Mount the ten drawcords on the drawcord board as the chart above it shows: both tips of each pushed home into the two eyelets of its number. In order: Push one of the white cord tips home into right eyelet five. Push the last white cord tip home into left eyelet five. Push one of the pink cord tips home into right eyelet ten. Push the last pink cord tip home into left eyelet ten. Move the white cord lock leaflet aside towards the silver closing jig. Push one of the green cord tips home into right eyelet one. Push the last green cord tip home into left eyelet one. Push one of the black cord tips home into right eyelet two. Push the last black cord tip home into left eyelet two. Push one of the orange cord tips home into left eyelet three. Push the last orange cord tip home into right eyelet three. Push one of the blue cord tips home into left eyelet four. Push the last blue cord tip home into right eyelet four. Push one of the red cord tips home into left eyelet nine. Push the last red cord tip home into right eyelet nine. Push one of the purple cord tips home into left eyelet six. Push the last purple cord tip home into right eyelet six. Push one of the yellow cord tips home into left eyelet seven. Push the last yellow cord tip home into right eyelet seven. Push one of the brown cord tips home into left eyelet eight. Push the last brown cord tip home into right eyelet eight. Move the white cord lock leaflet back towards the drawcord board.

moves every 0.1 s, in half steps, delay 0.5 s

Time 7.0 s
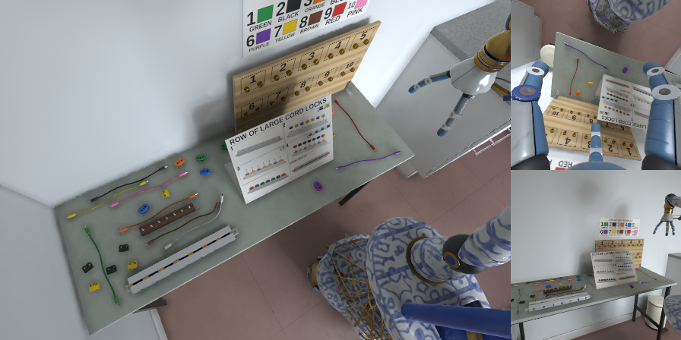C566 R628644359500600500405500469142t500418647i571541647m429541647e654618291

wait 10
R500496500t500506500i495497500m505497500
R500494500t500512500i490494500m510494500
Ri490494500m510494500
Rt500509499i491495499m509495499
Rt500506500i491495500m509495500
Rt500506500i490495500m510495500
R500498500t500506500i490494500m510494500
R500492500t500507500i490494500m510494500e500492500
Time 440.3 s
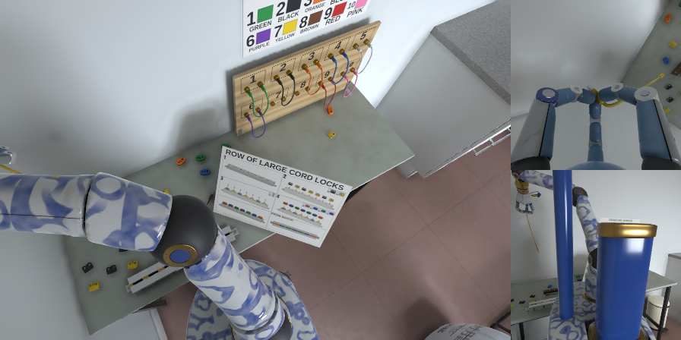C566 R383615303466573560523568430007t500490631i512506632m490505632e483597264

B479451500
B478450500
B477448500
B477448499
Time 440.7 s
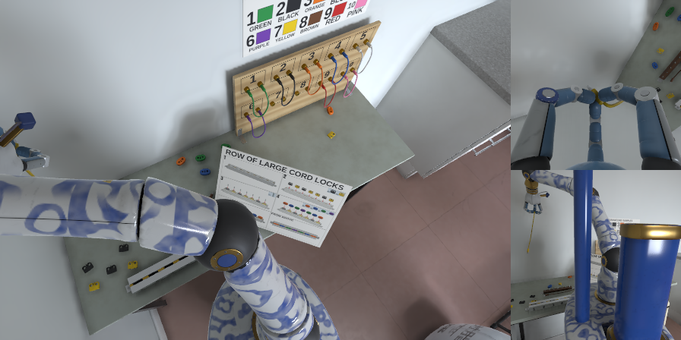C566 R400615302466573560523568430007t500490631i512506632m490505632e501597262

B477449499
Ri489498492 B478450500
B479452500
B480455500
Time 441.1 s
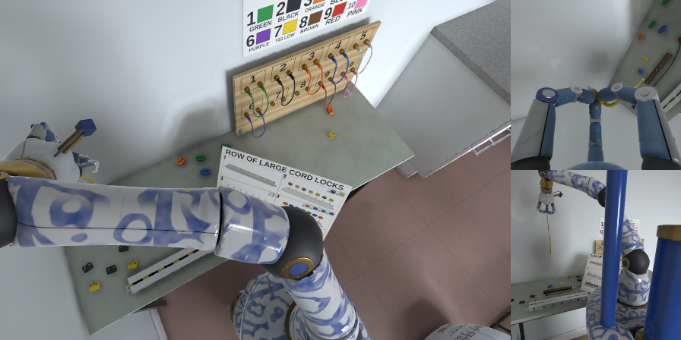C566 R422615299466573560523568430007t500490631i512506632m490505632e524597260

B482459500
B484463500
B486468500
B488473500
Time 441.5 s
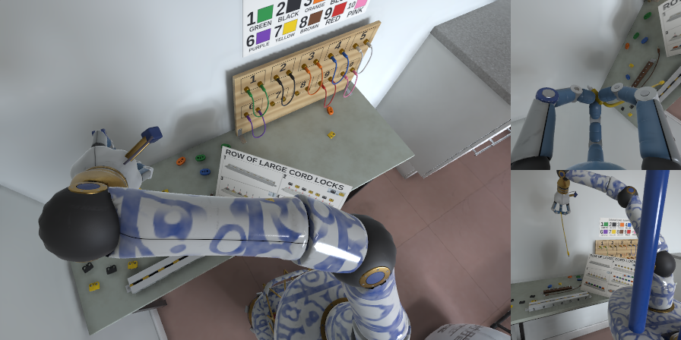C566 R446615297466572560523568431007t500490631i512506632m490505632e547597258

B490479500
B493485500
B496491500
B499495500
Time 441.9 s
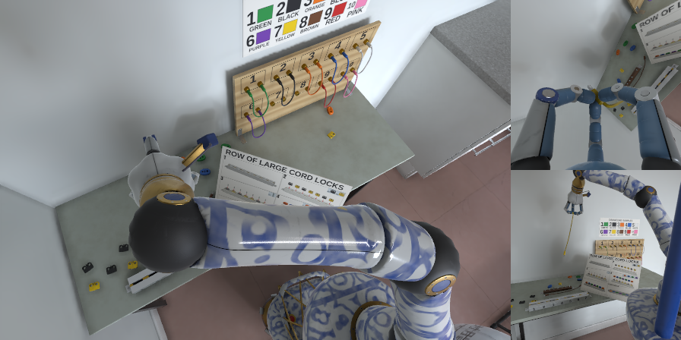C566 R464615296466573560523568430007t500490631i512506632m490505632e564597256

B504495500
B510489500
B517482500
B523475500
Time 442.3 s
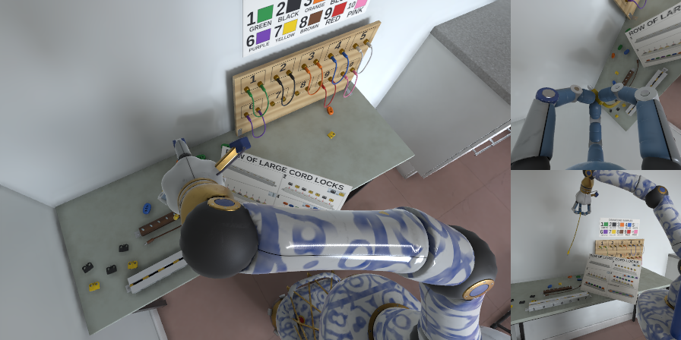C566 R473615294466572560523568431007t500490631i512506632m490505632e572597256

B529469500
B533463500
R503500504 B537458500
B541454500
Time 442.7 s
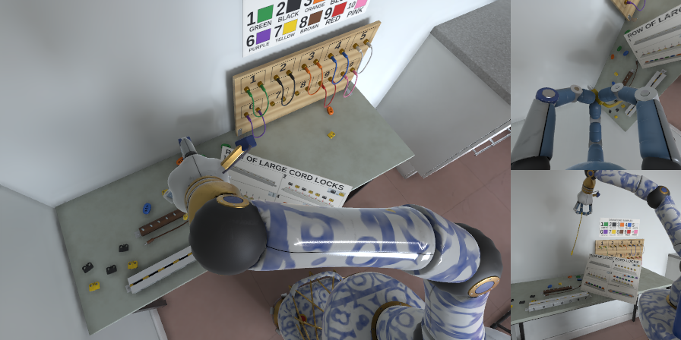C566 R475615298466572560523568431007t500490631i512506632m490505632e575597261

B544452500
B545450499
B546449499
B545450500
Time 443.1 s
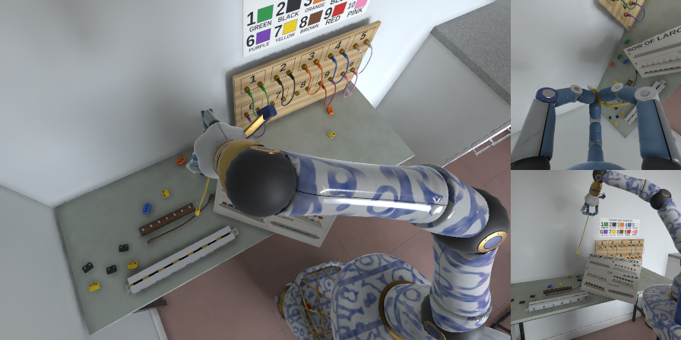C566 R485615314466573560523568430007t500490631i512506632m490505632e585597278

B544451500
B542453500
B538457500
B534462500
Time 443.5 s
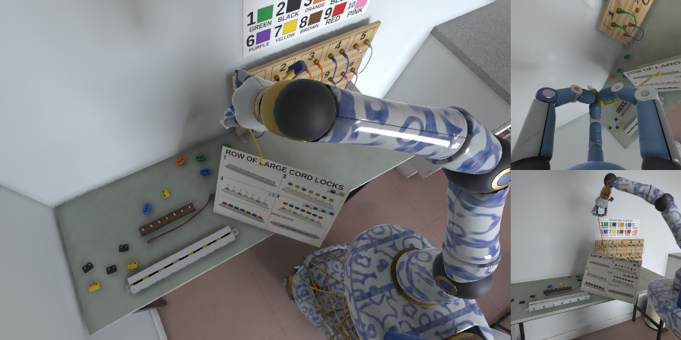C566 R499615339466573560523568430007t500490631i512506632m490505632e599597303

B529468500
B524474500
B518480500
B512487500
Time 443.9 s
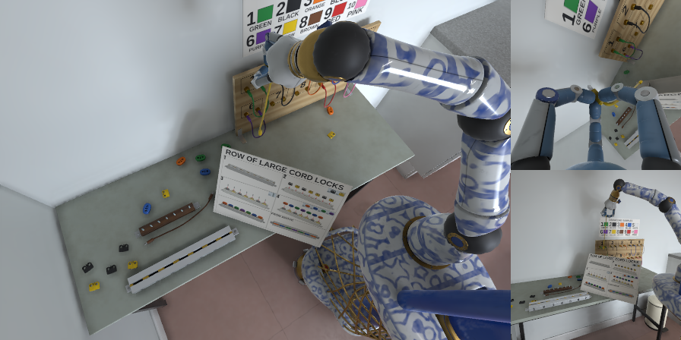C566 R513615363466573560523568430007t500490631i512506632m490505632e612597326

hold
hold
hold
Rm511500494
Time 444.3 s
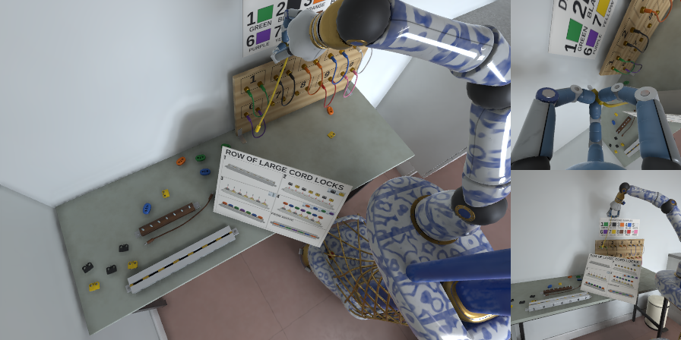C566 R521615378466573560523568430007t500490631i512506632m490505632e620597339

hold
hold
hold
hold
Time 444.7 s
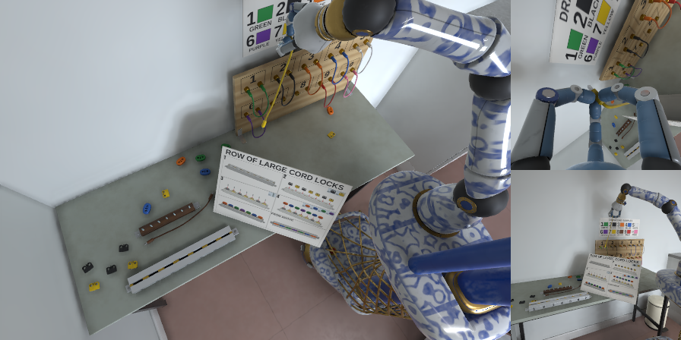C566 R522615380466573560523568430007t500490631i512506632m490505632e621597341

hold
R507498493502498498500
R516500484501496496500
R526506472503492493500
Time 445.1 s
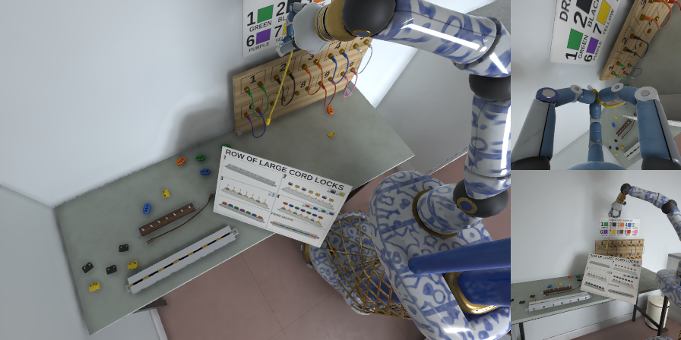C566 R522615380466573560523568430008t500490631i512506632m490505633e621597341

R533516465505488493500
R535534463505488491500
R533556465505490491500
R523584474501494494500e534490499
